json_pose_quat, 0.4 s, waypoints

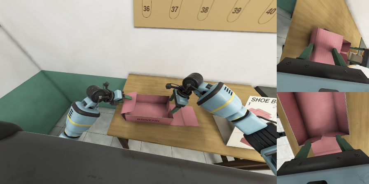R 499 -148 102, -1 20 -98, 100 4 0, 84. L 491 148 112, 46 -51 -73, 4 -81 59, 64. Base. Camera 143 12 594, 66 10 -74, 15 -99 0
{"right": {"position": [0.499, -0.148, 0.102], "rotation": [0.074, -0.689, -0.718, -0.068], "gripper": 0.084}, "left": {"position": [0.491, 0.148, 0.112], "rotation": [0.297, 0.925, 0.091, 0.218], "gripper": 0.064}, "base": [0.000, 0.000, 0.000]}

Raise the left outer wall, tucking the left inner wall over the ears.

{"right": {"position": [0.499, -0.148, 0.097], "rotation": [0.074, -0.690, -0.717, -0.065]}, "left": {"position": [0.495, 0.123, 0.087], "rotation": [0.167, 0.959, 0.063, 0.221], "gripper": 0.060}}
